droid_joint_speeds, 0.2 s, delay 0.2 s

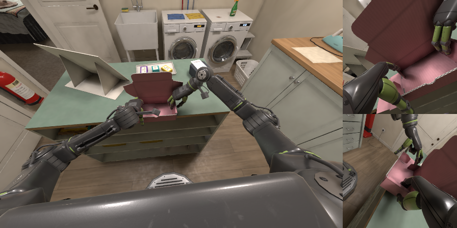R joints 50 29 -47 83 82 -79 -53, 499 -97 891, 1 2 -100, 2 100 2, 20, tips 18 54 118, 23 90 126, 6 88 125, -10 40 64, -21 39 58. L joints 40 35 -60 124 7 -91 68, 464 113 905, 20 1 -98, -98 -6 -20, 96, tips 17 16 121, 24 -106 124, 6 -116 123, -10 -40 66, -22 -39 60. Torso joints 444. Base. Head -6 55. Camera 93 -8 1402, 57 -6 -82, -11 -99 0

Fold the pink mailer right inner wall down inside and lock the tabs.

[-0.01, -0.03, -0.01, 0.01, -0.03, 0.03, 0.05, 1.00, -0.002, 0.009, -0.001, -0.002, -0.006, -0.002, 0.001, -0.005, -0.002, 0.000, -0.001, -0.008, 0.000, 0.000, 0.000, 0.00, 0.00, 0.00, 0.00, 0.00, 0.00, 0.00, 0.00, 0.000, 0.000, 0.000, 0.000, 0.000, 0.000, 0.000, 0.000, 0.000, 0.000, 0.000, 0.000, 0.000, 0.000, 0.000, 0.000, 0.000, 0.000, 0.00, 0.00, 0.00]
